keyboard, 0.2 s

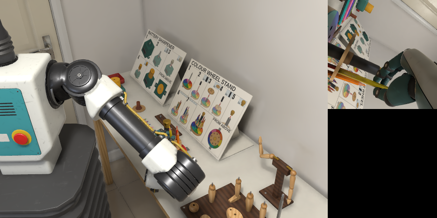R -16 791 1005, 65 3 76, -74 -17 65, 6, tips 15 35 125, 24 55 126, 7 57 126, -10 41 63, -21 39 57. Base. Camera 1746, -3 55 83, 100 5 0

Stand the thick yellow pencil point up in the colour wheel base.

> d1 f1 w1 x6
